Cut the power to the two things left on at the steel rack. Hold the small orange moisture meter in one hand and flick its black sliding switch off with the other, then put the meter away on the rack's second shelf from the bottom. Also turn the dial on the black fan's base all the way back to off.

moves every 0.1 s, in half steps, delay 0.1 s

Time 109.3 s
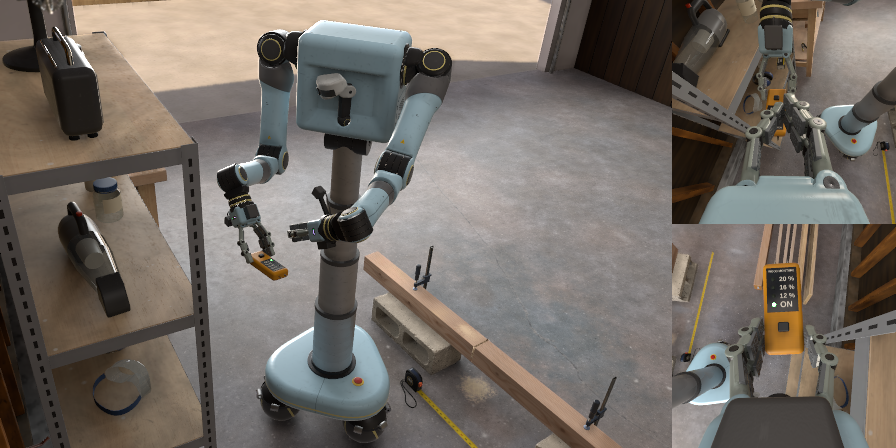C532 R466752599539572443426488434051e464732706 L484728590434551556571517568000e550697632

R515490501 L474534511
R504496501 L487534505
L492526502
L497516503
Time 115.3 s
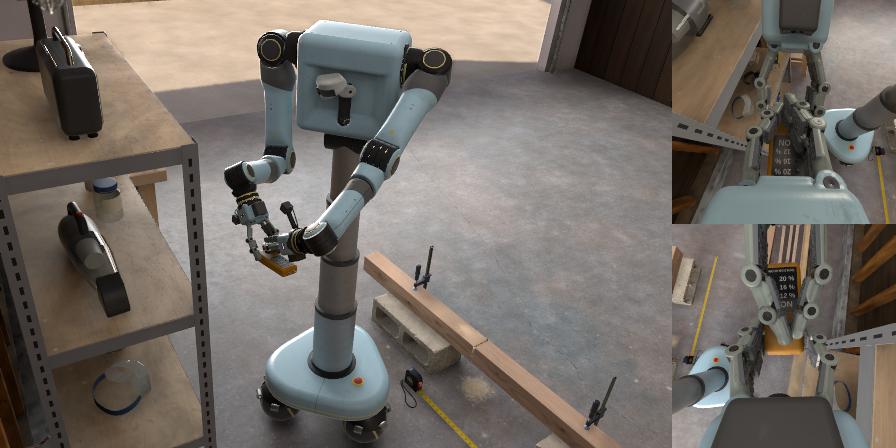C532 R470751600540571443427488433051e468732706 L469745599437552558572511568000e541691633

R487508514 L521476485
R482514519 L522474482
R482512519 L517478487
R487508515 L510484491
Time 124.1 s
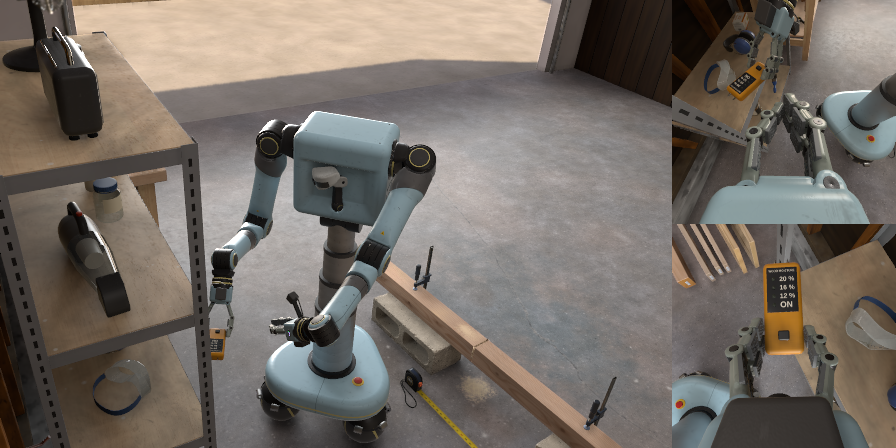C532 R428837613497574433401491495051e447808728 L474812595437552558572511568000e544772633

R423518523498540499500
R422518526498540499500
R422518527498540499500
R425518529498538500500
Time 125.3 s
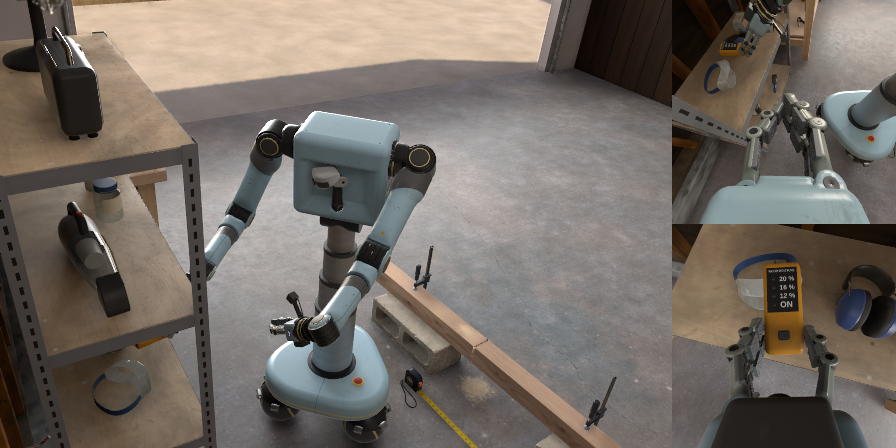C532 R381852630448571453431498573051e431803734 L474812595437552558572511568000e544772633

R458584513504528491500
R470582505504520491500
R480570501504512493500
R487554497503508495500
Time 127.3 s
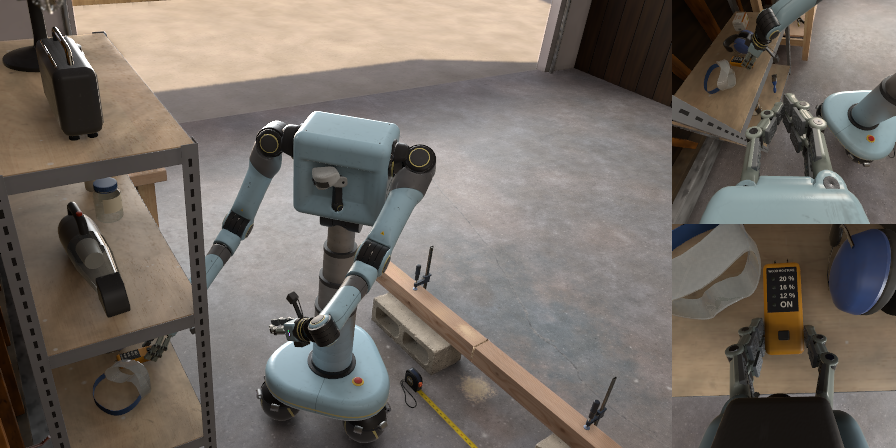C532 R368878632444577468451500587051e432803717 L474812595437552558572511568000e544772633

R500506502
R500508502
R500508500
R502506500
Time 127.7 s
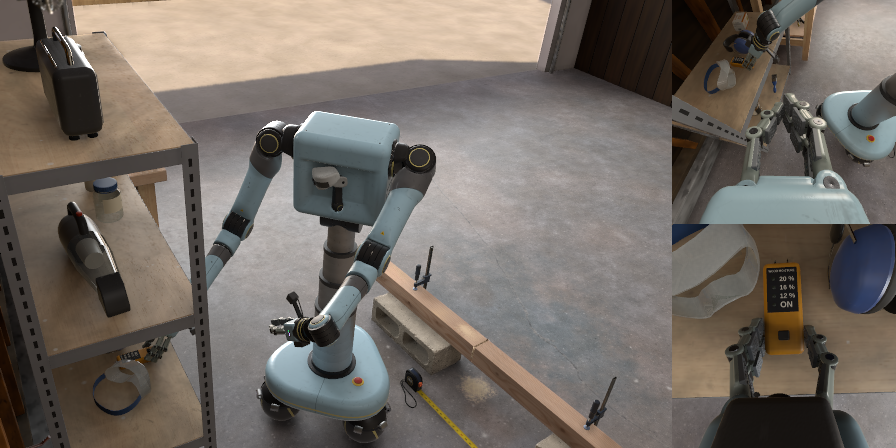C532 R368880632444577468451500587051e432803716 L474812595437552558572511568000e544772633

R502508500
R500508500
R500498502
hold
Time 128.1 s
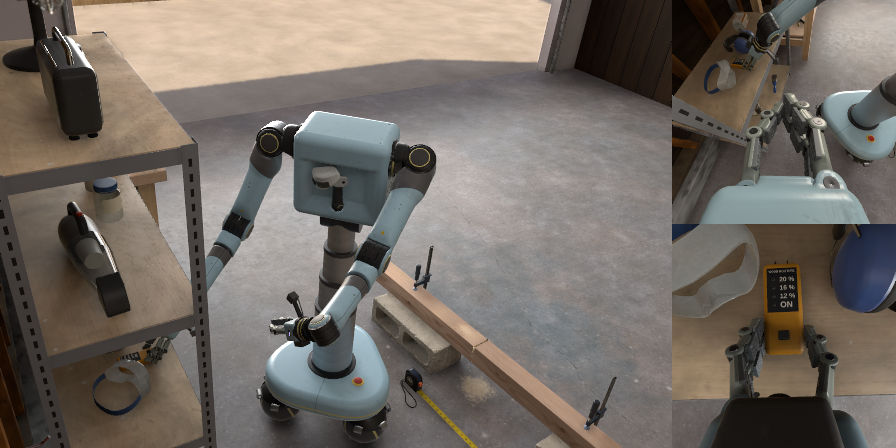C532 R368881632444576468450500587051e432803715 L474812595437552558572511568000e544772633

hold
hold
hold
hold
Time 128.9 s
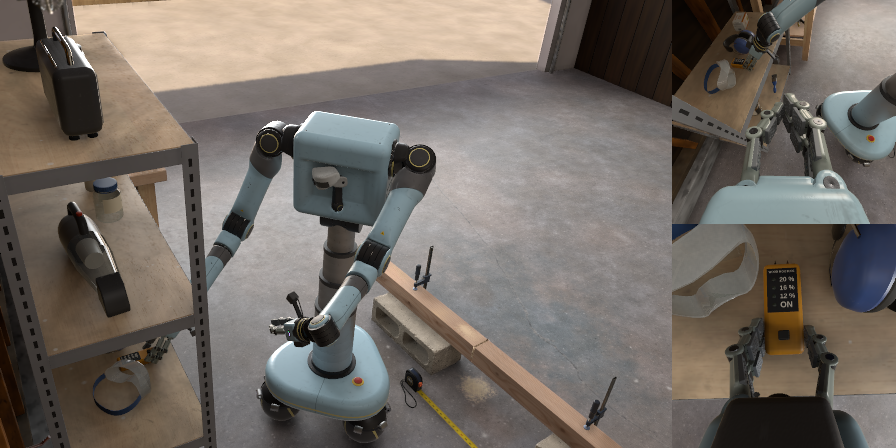C532 R368881632444577468451500587051e432803715 L474812595437552558572511568000e544772633

hold
hold
hold
hold
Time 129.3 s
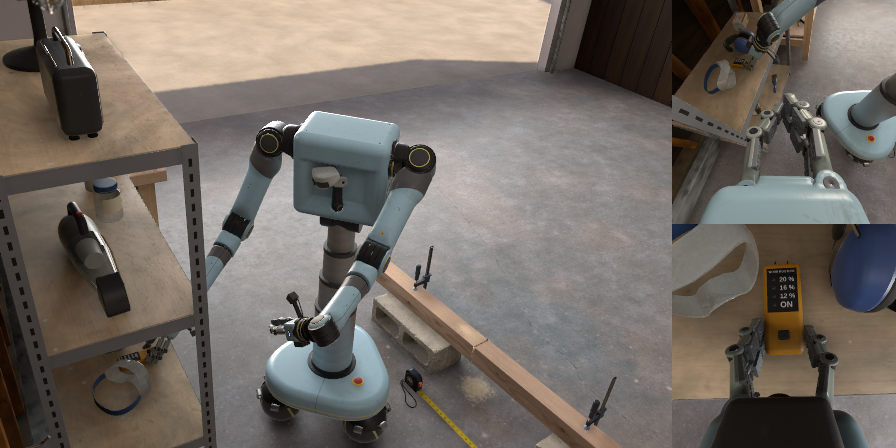C532 R368881632444577468451500587051e432803715 L474812595437552558572511568000e544772633

hold
hold
hold
hold
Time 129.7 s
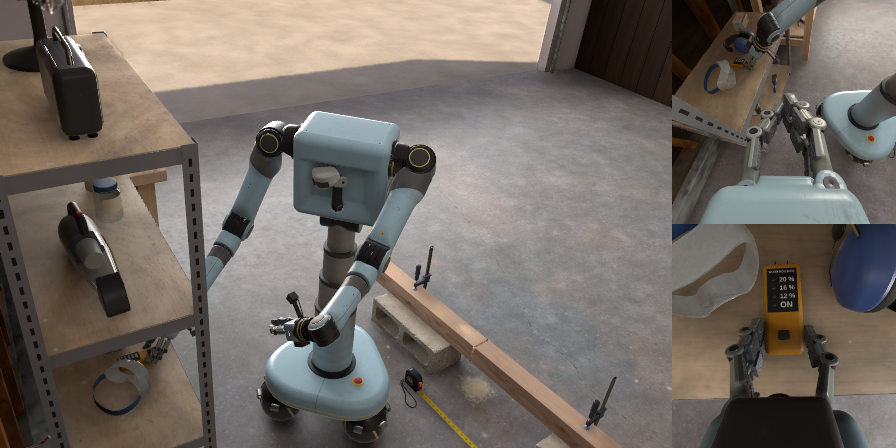C532 R368881632444577468451500587051e432803715 L474812595437552558572511568000e544772633

hold
hold
hold
hold
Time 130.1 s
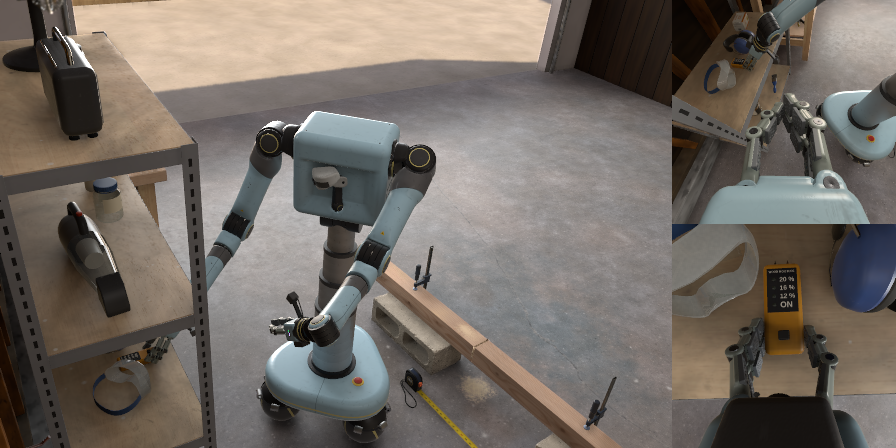C532 R368881632444577468451500587051e432803715 L474812595437552558572511568000e544772633

hold
hold
hold
hold
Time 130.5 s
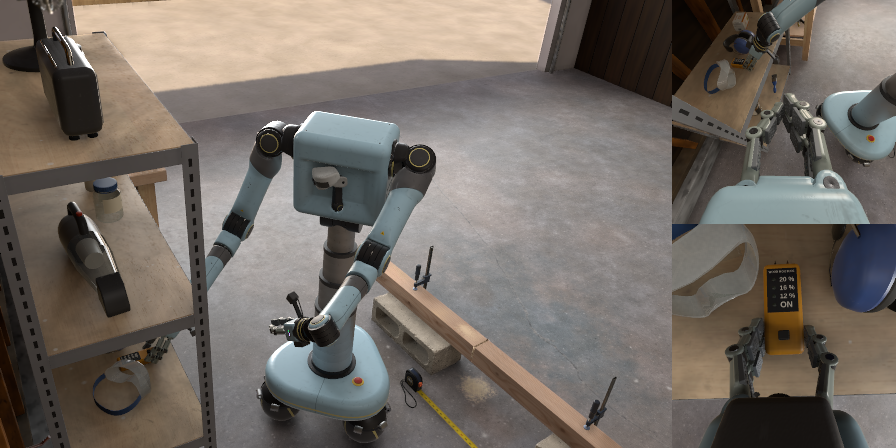C532 R368881632444577468451500587051e432803715 L474812595437552558572511568000e544772633

hold
hold
hold
hold
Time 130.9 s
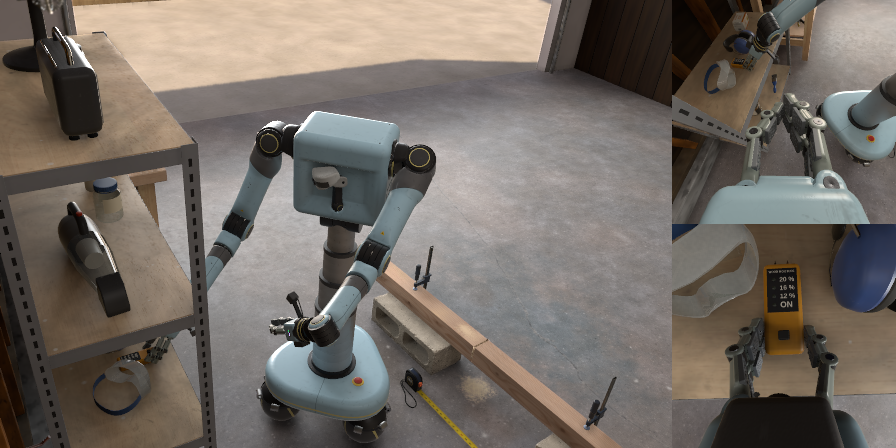C532 R368881632444577468451500587051e432803715 L474812595437552558572511568000e544772633

hold
hold
hold
hold
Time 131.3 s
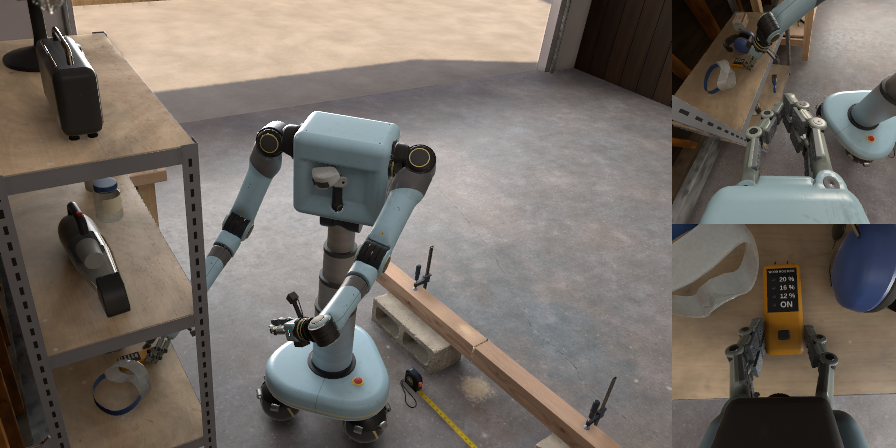C532 R368881632444577468451500587051e432803715 L474812595437552558572511568000e544772633

hold
hold
hold
hold
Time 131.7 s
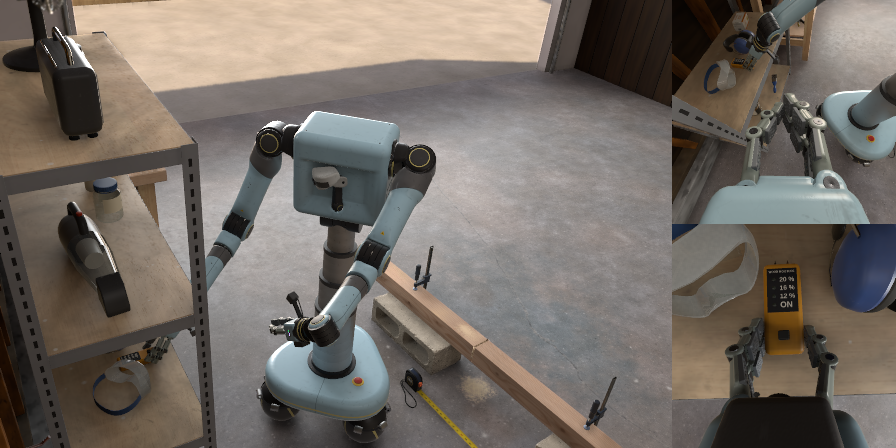C532 R368881632444577468451500587051e432803715 L474812595437552558572511568000e544772633

hold
hold
hold
hold
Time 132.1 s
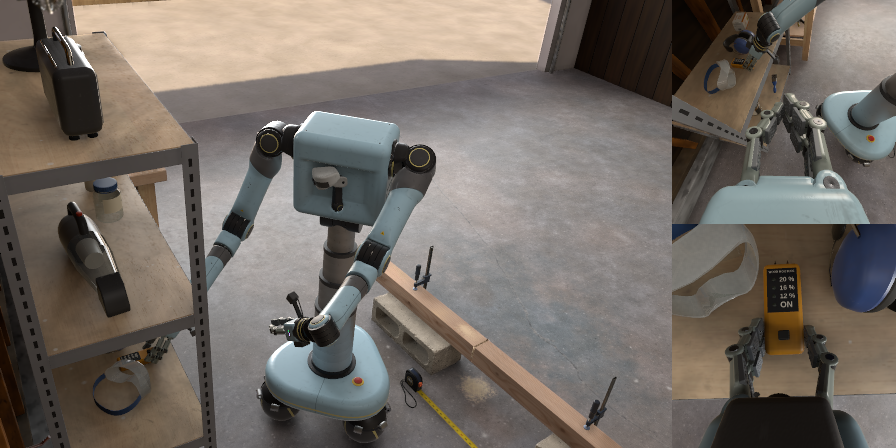C532 R368881632444577468451500587051e432803715 L474812595437552558572511568000e544772633

hold
hold
hold
hold
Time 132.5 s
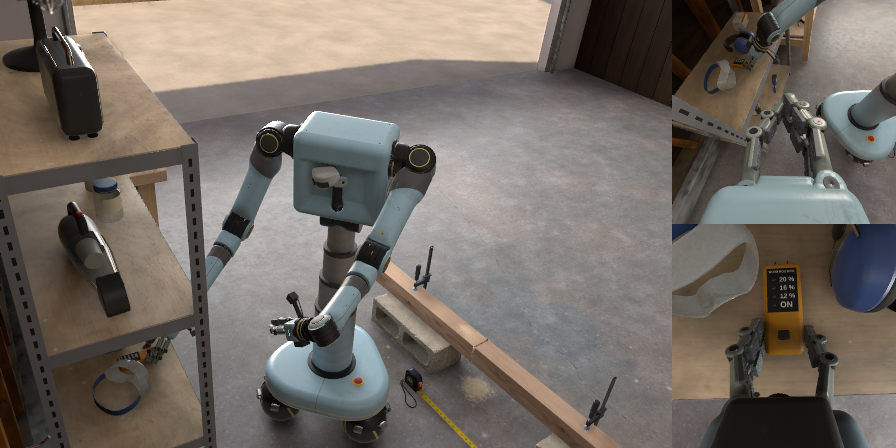C532 R368881632444577468451500587051e432803715 L474812595437552558572511568000e544772633

hold
hold
hold
hold
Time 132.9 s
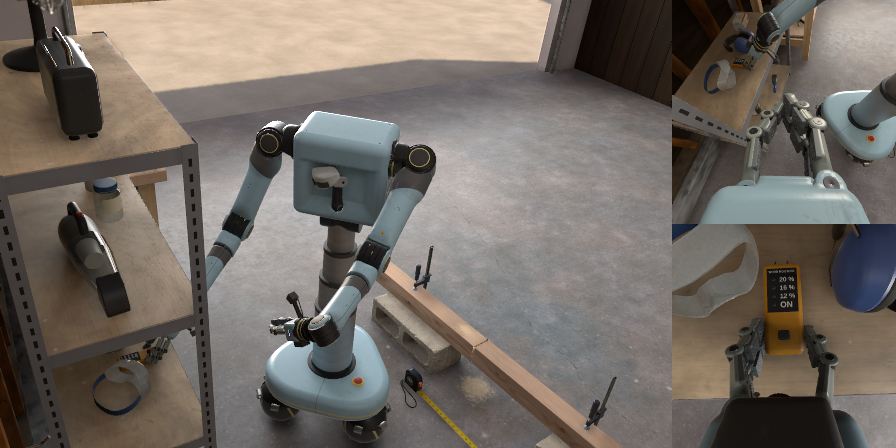C532 R368881632444577468451500587051e432803715 L474812595437552558572511568000e544772633

hold
hold
hold
R500498500500500500511
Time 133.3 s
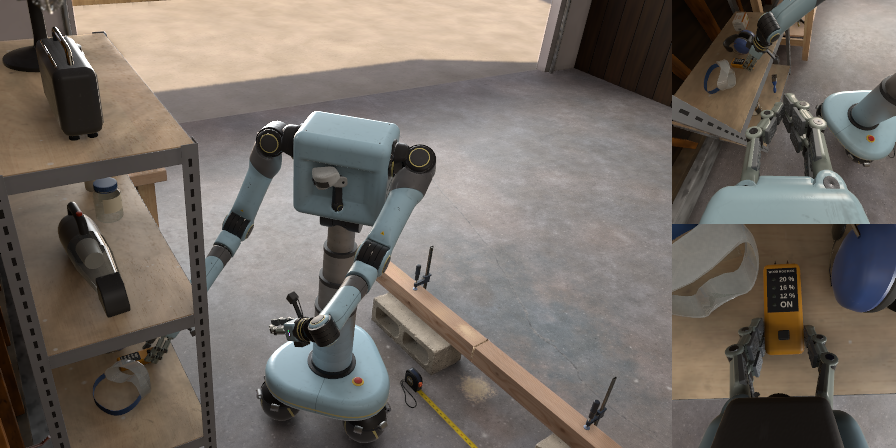C532 R368881632444577468451500587051e432803715 L474812595437552558572511568000e544772633

hold
hold
hold
R502498501500500500515
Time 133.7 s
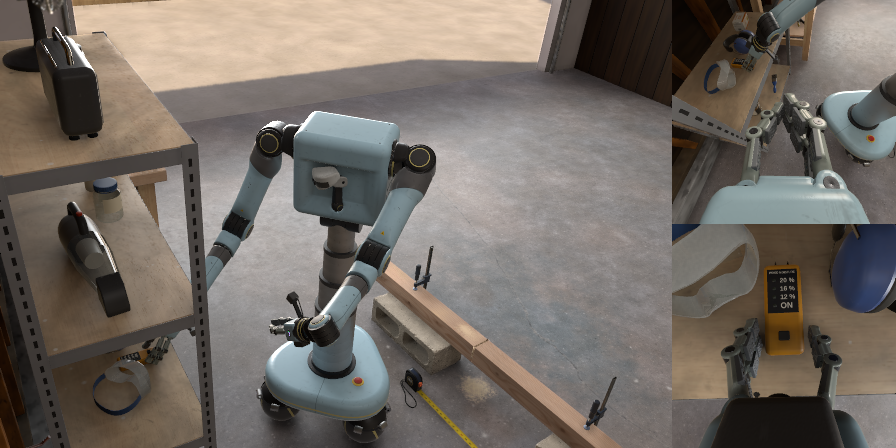C532 R368880632444577468451500587062e432803715 L474812595437552558572511568000e544772633

R502496501
R507488502500500500510
R512476507
R517460512500502502500
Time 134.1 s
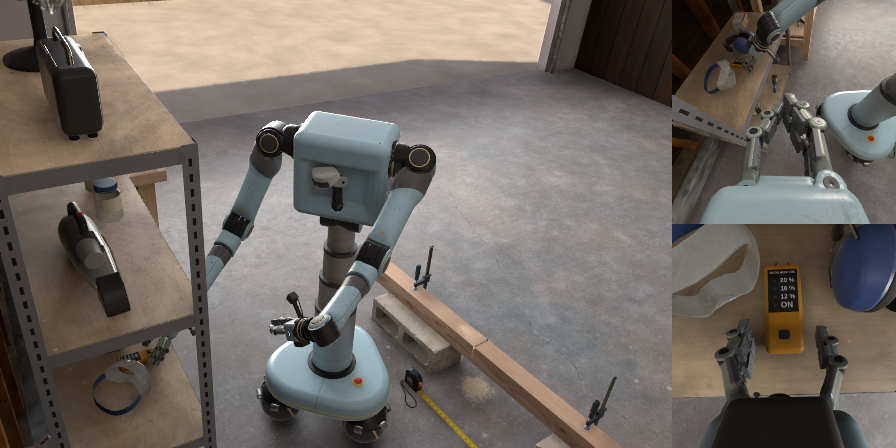C532 R369879632444577468451500587078e432803716 L474812595437552558572511568000e544772633

R523442517501504504500
R528426520501508506500
R532414521502514510500
R534406522501518514497
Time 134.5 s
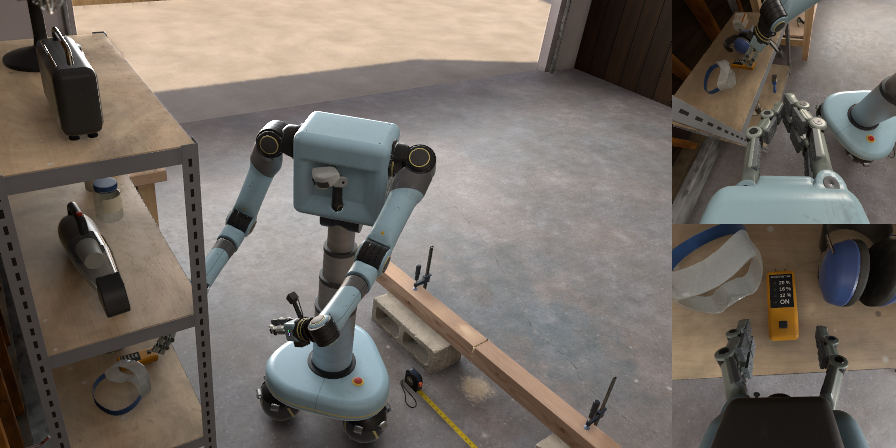C532 R374868636442576470453498588078e434804725 L474812595437552558572511568000e544772633

R535400524502520516500
R533398527500520516500
R531398527500520516500
R532398529500520516500
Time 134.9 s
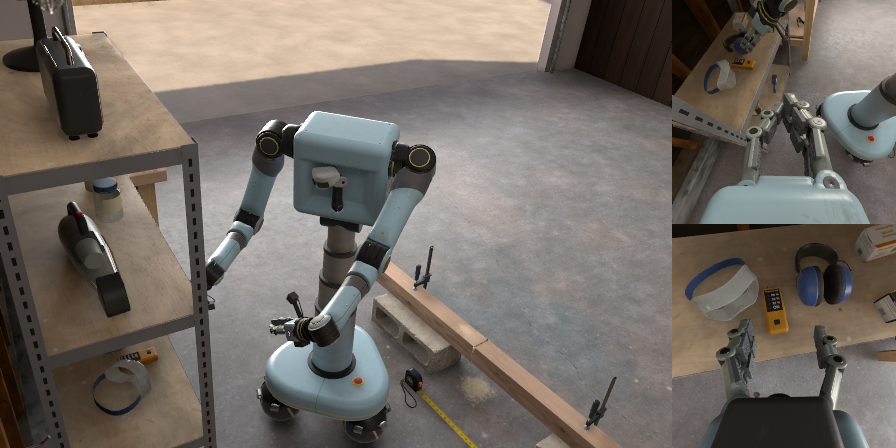C532 R381847641431569479465494594075e440806730 L474812595437552558572511568000e544772633

R530396530500520516500
R529394532499520515500
R525394533499520515500
R523396534498522515500
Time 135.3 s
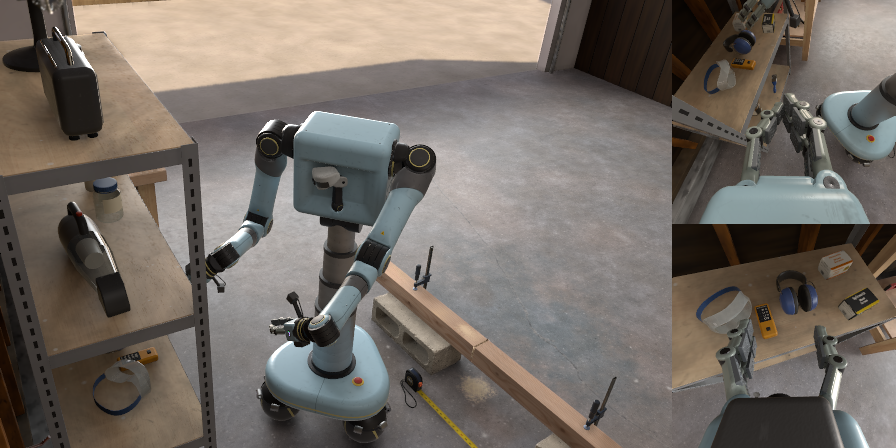C532 R388825647422561489479491597075e449808730 L474812595437552558572511568000e544772633

R521396534497522513500
R521394534499522511497
R516392533499522511500
R514392532497522511500
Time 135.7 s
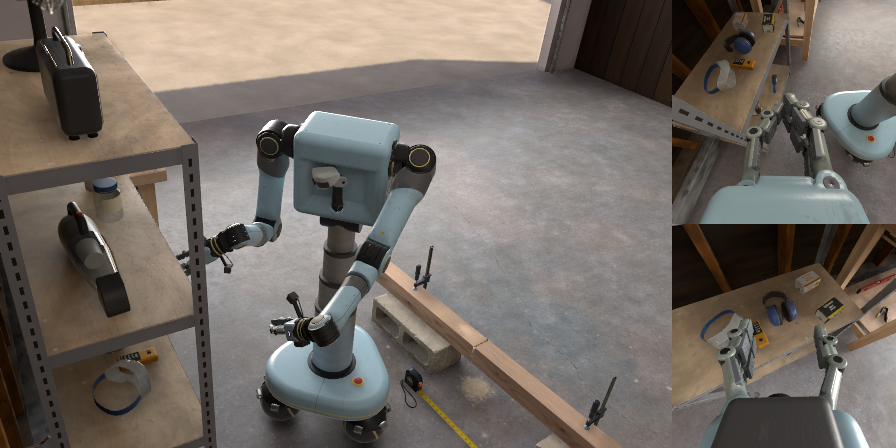C532 R393803654416554499494492600075e457809723 L474812595437552558572511568000e544772633

R513392528494520510500
R511390526494520510500
R506390525494520510500
R503390522494518510500
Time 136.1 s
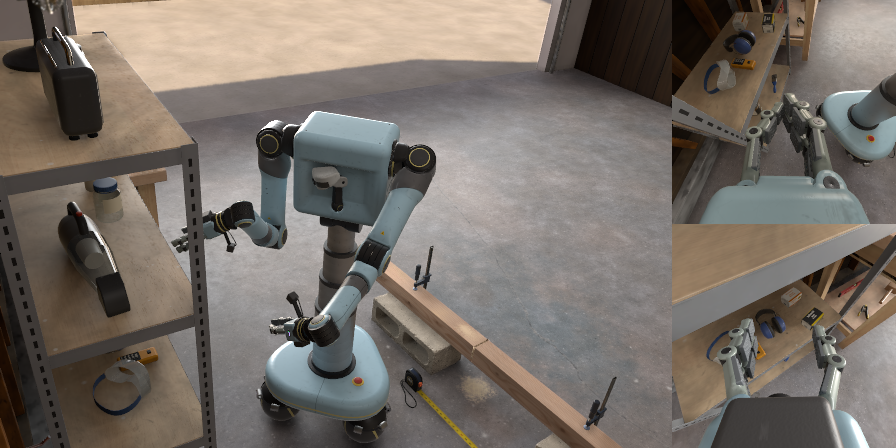C532 R396780660413549509509496600072e462808709 L474812595437552558572511568000e544772633

R503390520492516510500
R503388520490516511497
R500388518490514509500
R499388519490514509500
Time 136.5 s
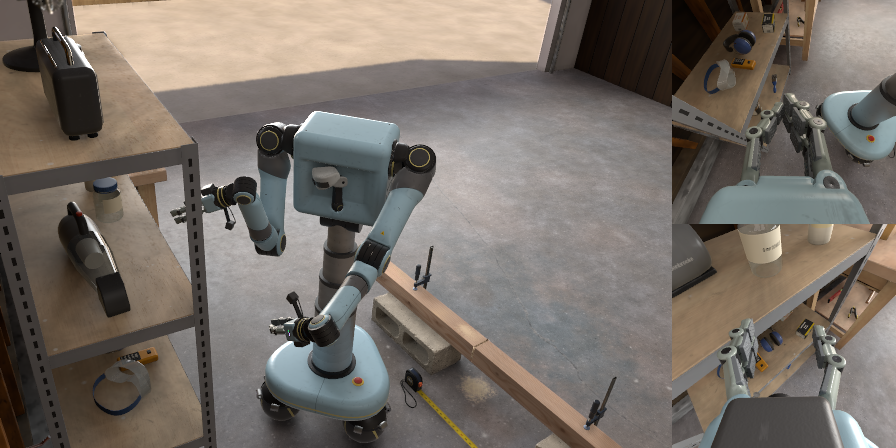C532 R396757665412544517520503598071e462801690 L474812595437552558572511568000e544772633

R499388519490514511500
R499388521490512511500
R499388523490512509500
R498390525490512509500
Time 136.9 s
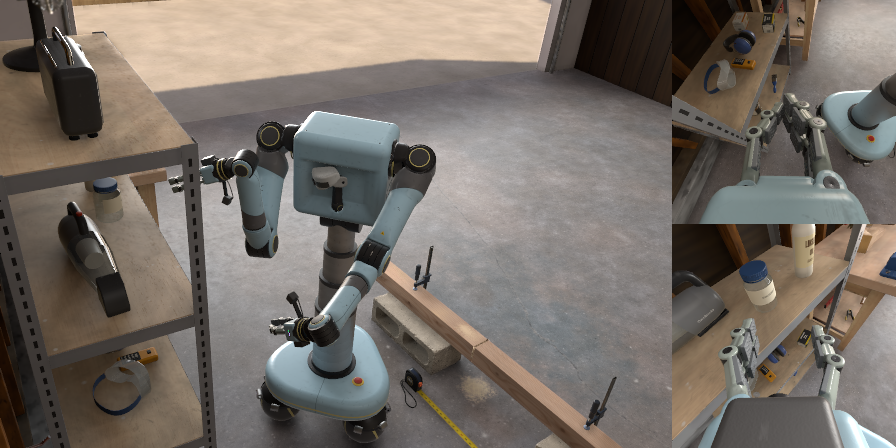C532 R396733669411541521528512595069e457788669 L474812595437552558572511568000e544772633

R496390526492512508500
R497390528492512508497
R497390530492510508500
R495390530492510508500
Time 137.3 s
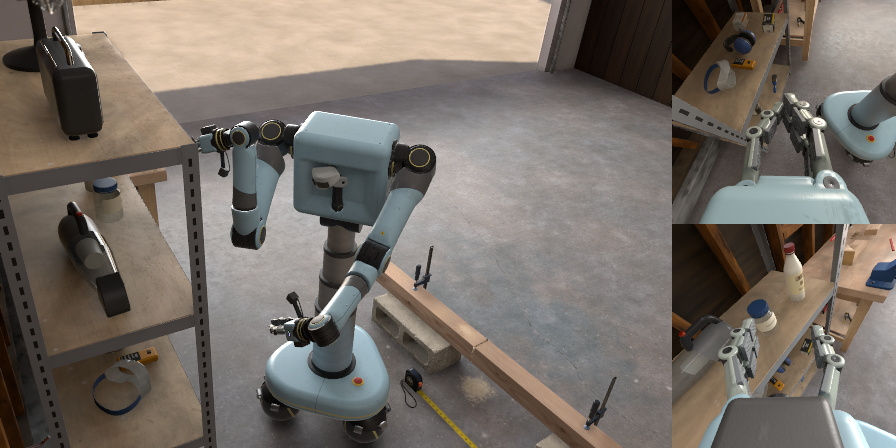C532 R396710674411538526535521591068e448767653 L474812595437552558572511568000e544772633

R491390531494510508500
R489392530493510506500
R485392531493510506500
R480392528495508505500
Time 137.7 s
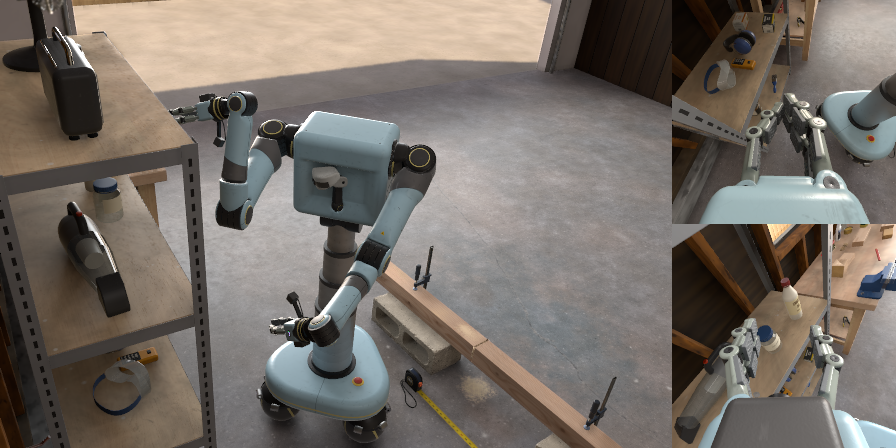C532 R394687680412536530541528587066e439744645 L474812595437552558572511568000e544772633

R473394523497508503500
R466396519497508503497
R456400513499506502500
R445404510500504500500
